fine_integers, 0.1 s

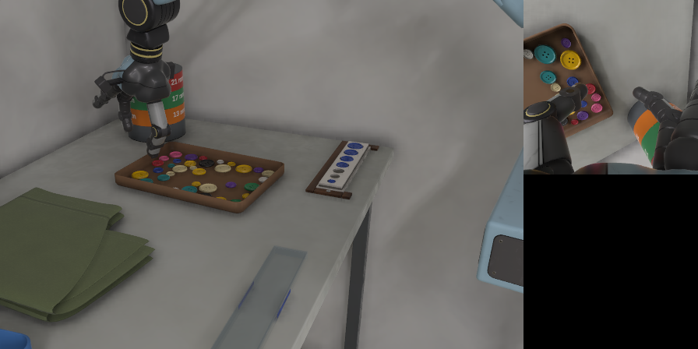R 880 22 68, 26 -8 -96, 92 -29 27, 73, tips 0 -50 176, 30 125 157, 0 47 178, -30 125 157. Base. Camera 108 836 479, 46 -78 -42, -86 -51 0
87981,2248,6849,23473,17183,2394,7307,0,-4955,17620,3034,12466,15698,0,4682,17761,-3034,12455,15701,0,0,0

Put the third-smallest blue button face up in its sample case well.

88074,2179,4860,23475,17186,2392,7258,0,-4922,17624,3034,12550,15655,0,4668,17789,-3034,12459,15697,0,-2,-1
